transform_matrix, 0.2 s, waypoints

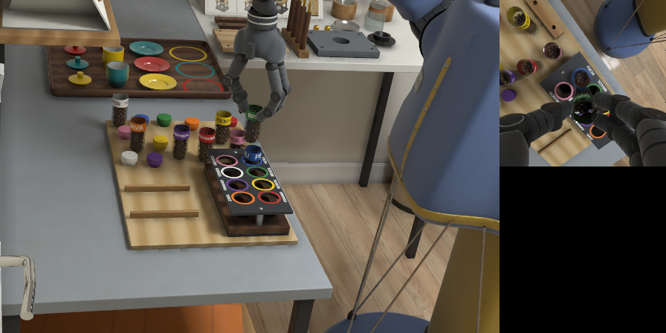R 548 132 210, -5 2 -100, -87 50 6, 25, tips 0 -24 176, 15 23 177, -15 24 178. Base. Camera 727 1701 960, -10 -86 -49, -99 4 13
matrix: -0.496 -0.867 -0.053 0.548 -0.868 0.495 0.024 0.132 0.006 0.058 -0.998 0.210; gripper: 0.025; thumb: 0.000 -0.024 0.176; index: 0.015 0.023 0.177; middle: -0.015 0.024 0.178
base: 0.000 0.000 0.000

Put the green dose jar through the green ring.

matrix: -0.495 -0.867 -0.059 0.528 -0.869 0.494 0.030 0.160 0.003 0.066 -0.998 0.192; gripper: 0.010; thumb: 0.000 -0.011 0.171; index: 0.015 0.013 0.174; middle: -0.015 0.012 0.174
